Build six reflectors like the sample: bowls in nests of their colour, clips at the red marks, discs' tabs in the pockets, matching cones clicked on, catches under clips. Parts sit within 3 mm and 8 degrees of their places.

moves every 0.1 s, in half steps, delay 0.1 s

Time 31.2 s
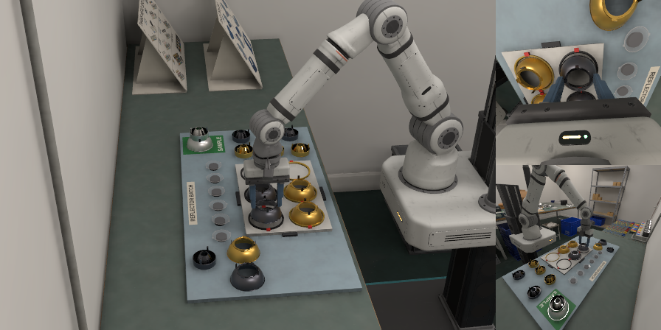C532 R509769629500600500401501488057e576653656

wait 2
R502506499
R501512497
R501516497
R499516498
R500514500
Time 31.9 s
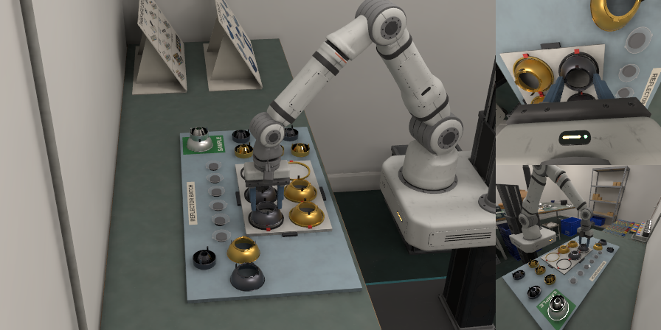C532 R509772629501600500401501489057e575654656

R500510500498500501500
hold
R502504499500500500510
R502504499500500500509
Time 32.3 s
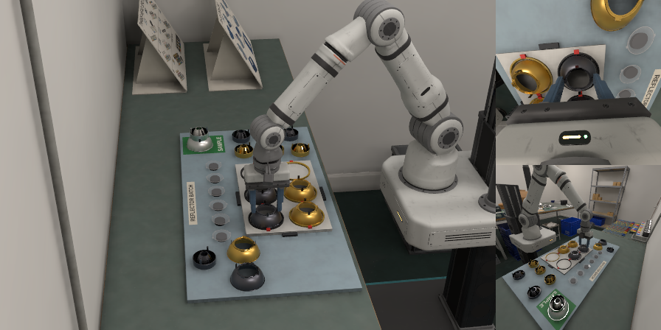C532 R509773629500600500401500488057e574654656

hold
hold
hold
hold
